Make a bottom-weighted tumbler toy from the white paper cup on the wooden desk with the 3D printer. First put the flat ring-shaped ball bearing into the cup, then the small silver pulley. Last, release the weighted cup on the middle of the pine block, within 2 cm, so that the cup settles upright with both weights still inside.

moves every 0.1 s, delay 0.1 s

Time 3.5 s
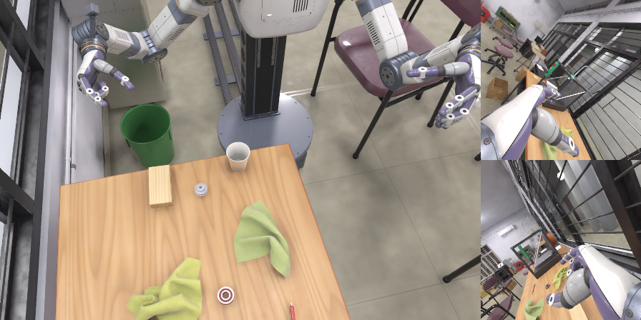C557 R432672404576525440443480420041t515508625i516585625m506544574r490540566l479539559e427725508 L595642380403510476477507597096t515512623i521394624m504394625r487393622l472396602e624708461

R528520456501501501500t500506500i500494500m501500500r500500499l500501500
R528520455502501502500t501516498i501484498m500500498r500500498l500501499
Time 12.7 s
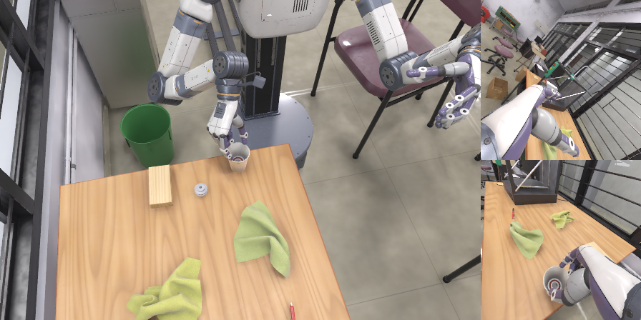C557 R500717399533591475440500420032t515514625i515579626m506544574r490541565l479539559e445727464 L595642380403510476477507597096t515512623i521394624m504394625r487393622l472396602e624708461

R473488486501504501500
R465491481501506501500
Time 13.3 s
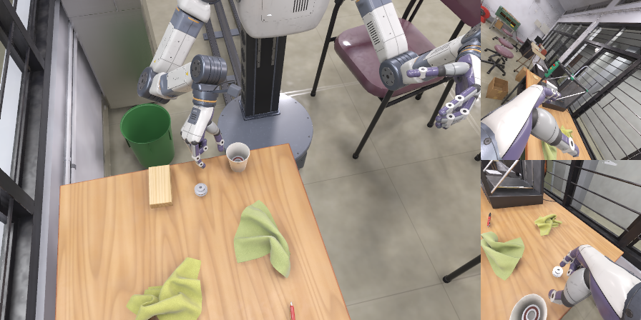C557 R479713388529592473431501428034t515513625i515581625m506544574r490540566l479539559e435722465 L595642380403510476477507597096t515512623i521394624m504394625r487393622l472396602e624708461

R484531483501507502500
R496532489501507501500
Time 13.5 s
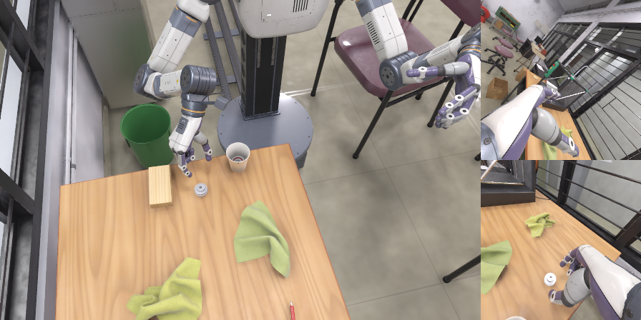C557 R474717385527593473428501430035t515513625i515581625m506544574r490540566l479539559e435722466 L595641380403510476477507597096t515512623i521394624m504394625r487393622l472396602e624708461

R503527494501506501500
R504520496500504501500
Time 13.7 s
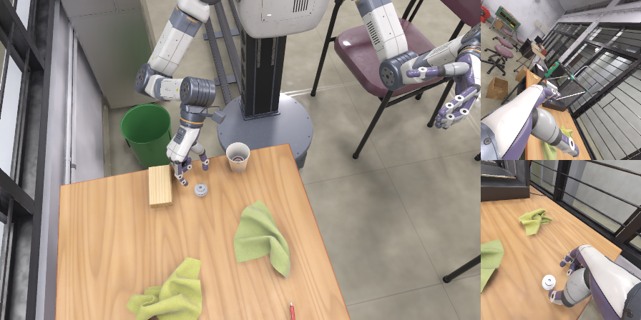C557 R472724382525593473425501434035t515513625i515581625m506544574r490540566l479539559e436724468 L595642380403510476477507597096t515512623i521394624m504394625r487393622l472396602e624708461

R502510498500502501500
hold
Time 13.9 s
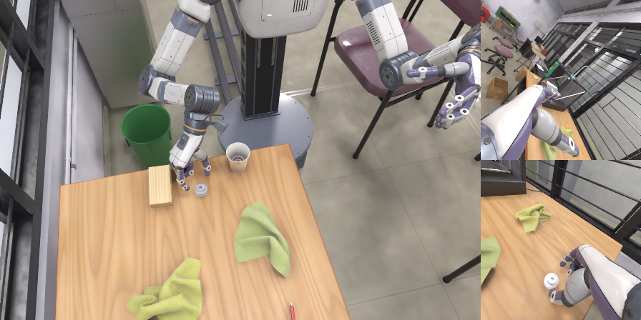C557 R473728381523593472423500436035t515513625i515581625m506544574r490540566l479539559e437725468 L595642380403510476477507597096t515512623i521394624m504394625r487393622l472396602e624708461

hold
hold
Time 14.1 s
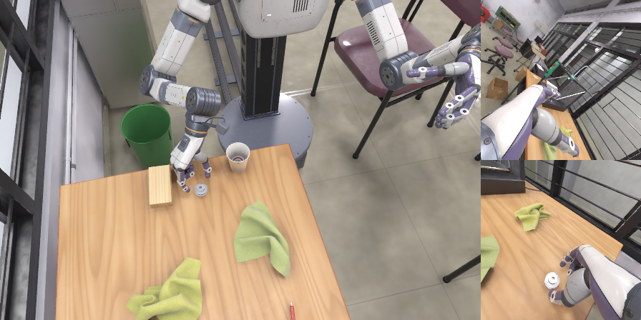C557 R473729381523593472422500437035t515513625i515581625m506544574r490540566l479539559e438725468 L595642380403510476477507597096t515512623i521394624m504394625r487393622l472396602e624708461

R502507498
R503514496
R504516496e501502503
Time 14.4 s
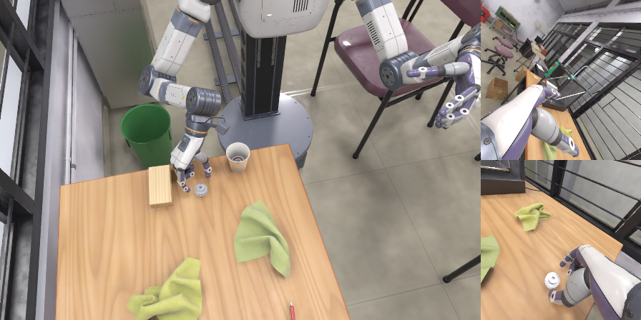C557 R473731380523593472422500437035t515513625i515581625m506544574r490540566l479539559e438726469 L595642380403510476477507597096t515512623i521394624m504394625r487393622l472396602e624708461

R503513496
R501507498
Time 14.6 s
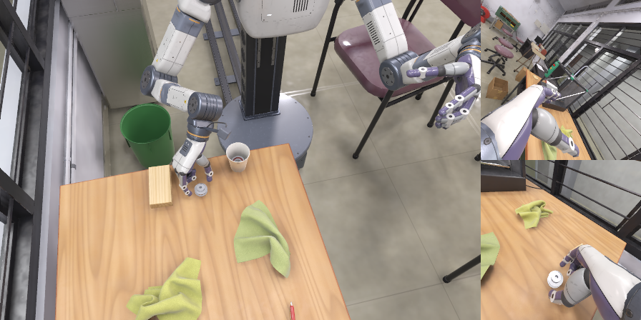C557 R474734380523593473422500437035t515513625i515581625m506544574r490540566l479539559e438726469 L595642380403510476477507597096t515512623i521394624m504394625r487393622l472396602e624708461

hold
hold
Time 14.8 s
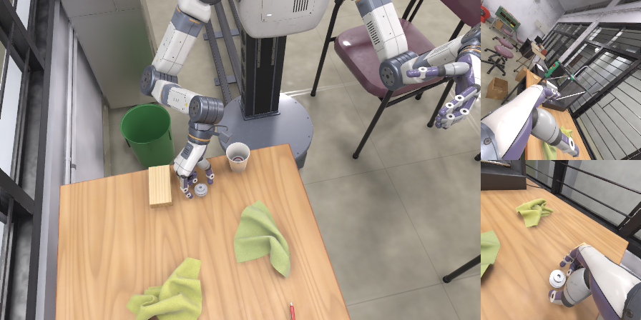C557 R474735379523593473422500437035t515513625i515581625m506544574r490540566l479539559e439726470 L595642380403510476477507597096t515512623i521394624m504394625r487393622l472396602e624708461

Rt500506500i500494500
Rt500512500i500488500
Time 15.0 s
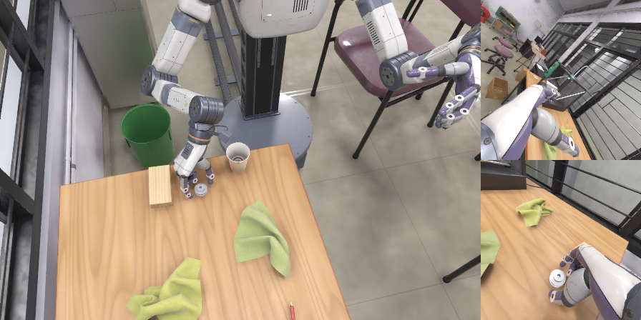C557 R474735379523593472422500437033t515513625i515580626m506544574r490540566l479539559e438726470 L595642380403510476477507597096t515512623i521394624m504394625r487393622l472396602e624708461

Ri500488500
Rt500511500i500492500
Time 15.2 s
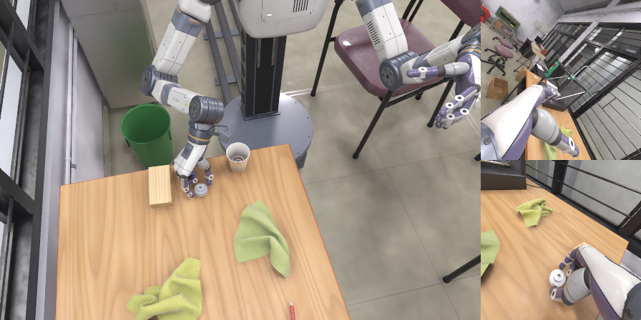C557 R474735379523593472422500437023t515520625i515573626m506544574r490540566l479539559e438726470 L595642380403510476477507597096t515512623i521394624m504394625r487393622l472396602e624708461

Rt500504500i500494500
Rt501502499i501495499
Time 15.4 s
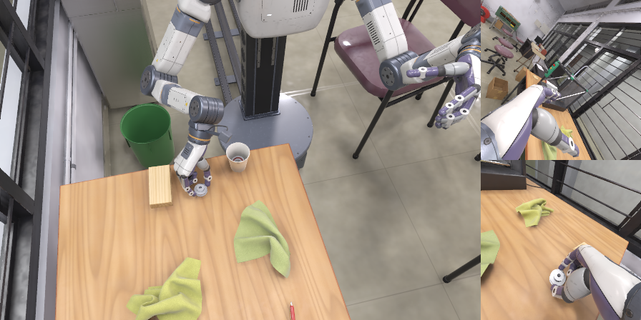C557 R474735379523593472422500437018t515524625i515571626m506544574r490540566l479539559e438726470 L595642380403510476477507597096t515512623i521394624m504394625r487393622l472396602e624708461

Rt501506498i502490497m500500498r500501498l500501498
Rt501512497i502486496m500500497r500500497l501500497
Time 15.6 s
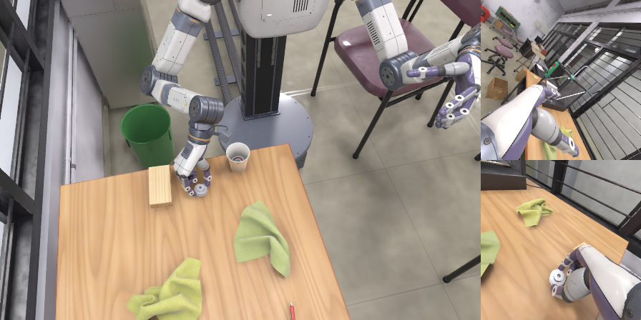C557 R474735379523593472422500437019t515522625i515569626m506544574r490540566l479539559e438726470 L595642380403510476477507597096t515512623i521394624m504394625r487393622l472396602e624708461

Ri501488497m500500497l501501497
Rt501514497m500500497r500500497l501501497
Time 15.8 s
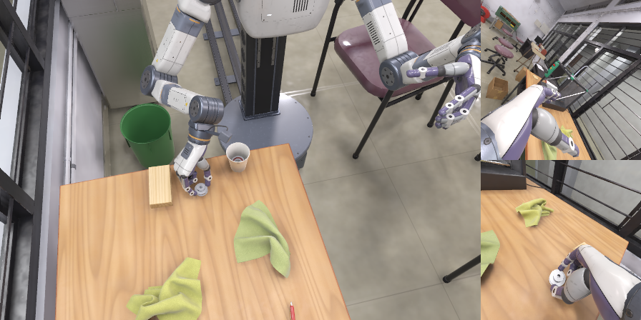C557 R474735379523593472422500437018t515523624i515568625m506544572r490540563l479539557e438726470 L595642380403510476477507597096t515512623i521394624m504394625r487393622l472396602e624708461

Rm500500497r500500497
Ri502488497m500500497l500500498
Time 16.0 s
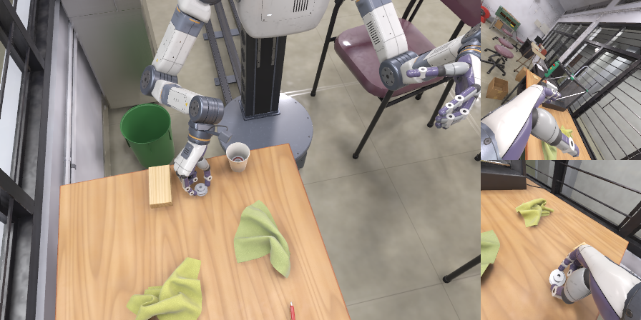C557 R474735379523593472422500437017t515523624i515568625m506544570r490540561l479540555e438726470 L595642380403510476477507597096t515512623i521394624m504394625r487393622l472396602e624708461

Rm500500497r500500497l500500498
R500498500
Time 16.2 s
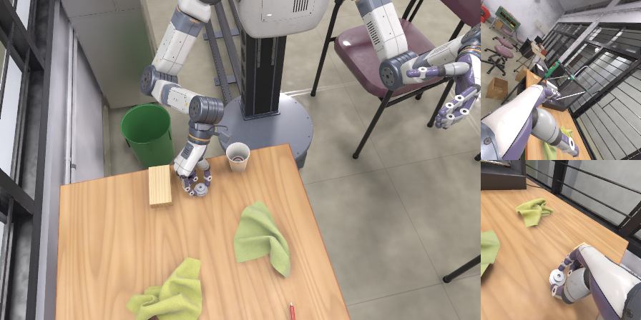C557 R474735379523593472422500437017t515523624i515568625m506544568r490540560l479540554e438726470 L595642380403510476477507597096t515512623i521394624m504394625r487393622l472396602e624708461

R500490500500499500500t500513497m500500497r500501497l500501498
R500480500500498500500
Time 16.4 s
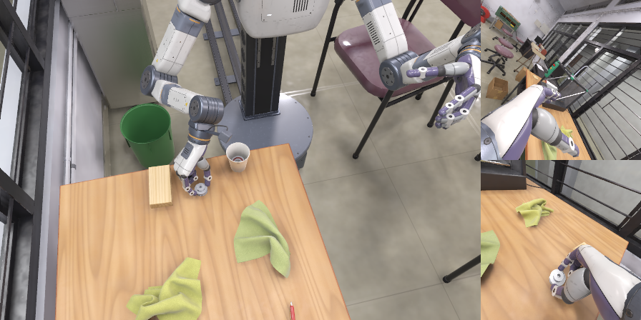C557 R474735379523593473423500437017t515523624i516568625m506544567r490540559l479540553e438726470 L595642380403510476477507597096t515512623i521394624m504394625r487393622l472396602e624708461

R501470500500496500500m500500497l500501498
R503463502500495500500m500501498r500501499
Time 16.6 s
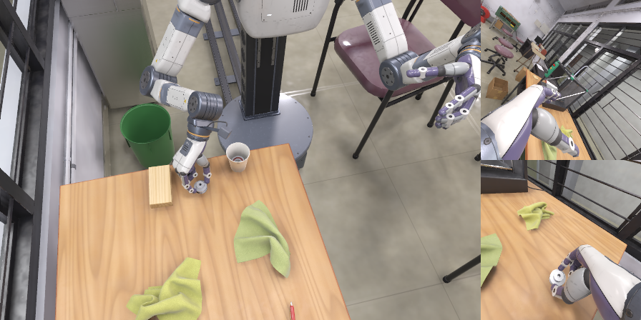C557 R474730379523593473424500435017t515523624i516568625m506544565r490541558l479541552e438725468 L595642380403510476477507597096t515512623i521394624m504394625r487393622l472396602e624708461

R509458507500494500500
R517460513500494500500e504489479
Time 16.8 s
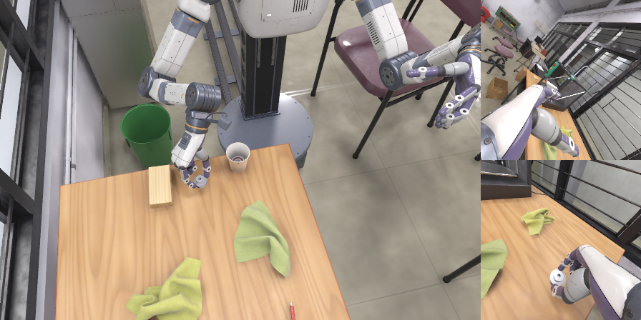C557 R475722380524593474426500433018t515523624i516568625m506544564r490541557l478541551e438724465 L595642380403510476477507597096t515512623i521394624m504394625r487393622l472396602e624708461

R527471521500494500500t501513497m500501499r499501499l500501500e508494483
R534484527500494500500
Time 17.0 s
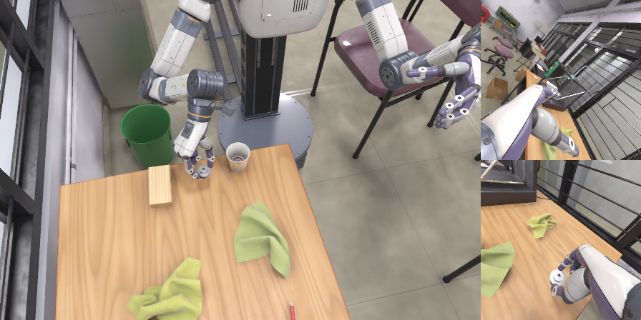C557 R481713384526593475430500429018t515523624i516568625m506545563r490542557l478541551e440721459 L595642380403510476477507597096t515512623i521394624m504394625r487393622l472396602e624708461

R537495529500494500500e513504493
R536501527500494500500e498493491
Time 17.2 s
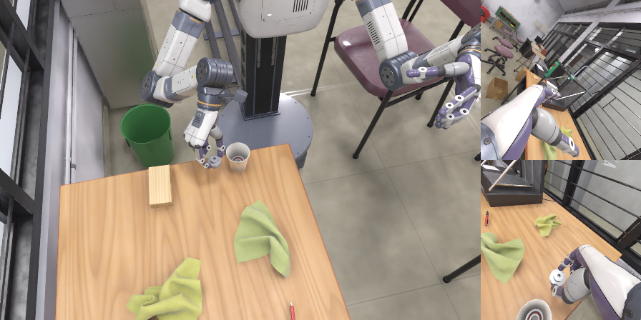C557 R489711390526593476433500426018t515524624i516568625m506546563r490542556l478542551e442722457 L595642380403510476477507597096t515512623i521394624m504394625r487393622l472396602e624708461

R531506523501494500500e491489492
R522508518501495500500e494493497
